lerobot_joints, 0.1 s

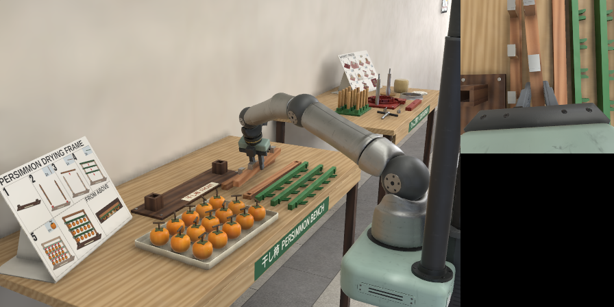R joints 21 68 -20 45 0 55 60, 675 -427 61, 4 -38 -92, -100 -6 -2, 23. Torso joints 503. Base. Camera -226 1328 714, 48 -83 -29, -86 -50 0
{"j1.pos": 21.1, "j2.pos": 68.0, "j3.pos": -20.4, "j4.pos": 45.3, "j5.pos": 0.0, "j6.pos": 54.9, "j7.pos": 59.9, "grip.pos": 21, "t1.pos": 502.7, "forward.pos": 0.0, "left.pos": 0.0, "turn_left.pos": 0.0}

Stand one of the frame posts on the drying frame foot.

{"j1.pos": 16.1, "j2.pos": 60.4, "j3.pos": -21.7, "j4.pos": 57.8, "j5.pos": -2.2, "j6.pos": 44.5, "j7.pos": 59.0, "grip.pos": 0, "t1.pos": 502.7, "forward.pos": -0.1, "left.pos": -0.1, "turn_left.pos": 0.0}
